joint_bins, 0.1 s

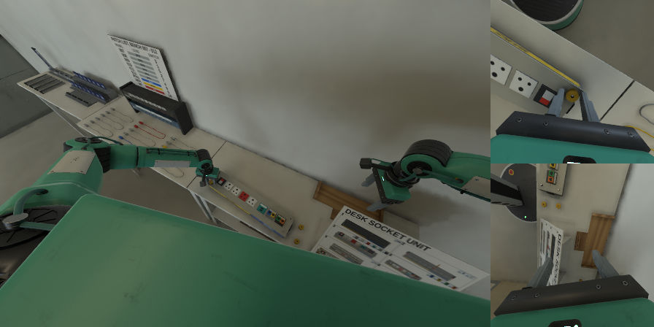R joints 101 69 -118 125 -97 74 -36, 445 -333 342, 0 0 -100, 100 5 0, 79. L joints 54 49 -97 91 62 -57 55, 501 306 56, 0 0 -100, -5 100 0, 32. Torso joints 877. Base. Head 14 55. Camera 125 17 857, 55 14 -82, 24 -97 0

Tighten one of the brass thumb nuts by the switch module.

128 128 128 128 128 128 128 183 125 128 132 128 126 126 170 75 128 128 128 128 128 128
